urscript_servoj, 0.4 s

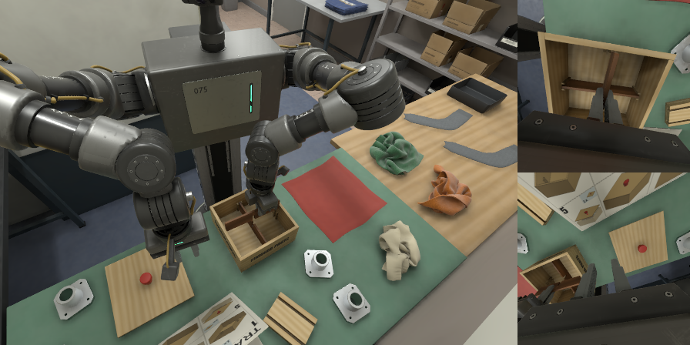R joints 130 24 -126 118 -58 24 -2, 470 -199 1082, 0 0 -100, 0 -100 0, 28. L joints 112 -4 -117 125 -55 3 130, 353 30 956, 0 1 -100, 100 10 0, 5. Torso joints 762. Base. Camera 728 -149 1639, -58 26 -77, 37 93 4
servoj([2.2651, 0.4248, -2.1982, 2.0508, -1.0182, 0.4180, -0.0298]) # right
rq_move(191) # right
servoj([1.9571, -0.0654, -2.0502, 2.1788, -0.9516, 0.0555, 2.2640]) # left
rq_move(243) # left
set_torso([0.762])
set_base([0.000, 0.000, 0.0000])

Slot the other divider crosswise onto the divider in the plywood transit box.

servoj([2.2644, 0.4236, -2.1983, 2.0493, -1.0183, 0.4189, -0.0303]) # right
servoj([1.8778, -0.0862, -2.0932, 2.1519, -0.9553, -0.0190, 2.3328]) # left
rq_move(255) # left
